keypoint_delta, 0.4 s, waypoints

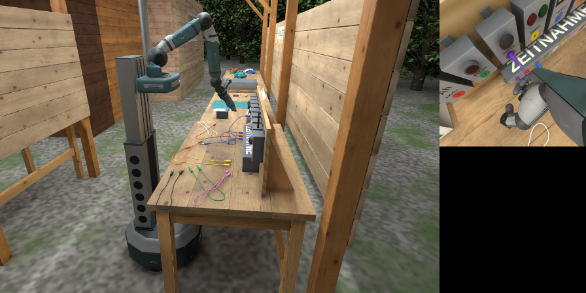R 97 457 1767, 29 60 75, 42 62 -66, 15, tips 17 26 106, 17 68 107, 6 44 74. Base. Camera 1509, 0 39 92, 100 -1 0

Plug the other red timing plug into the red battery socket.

R464542586435515497462501514t500500500i500500500m500500500 B500500500
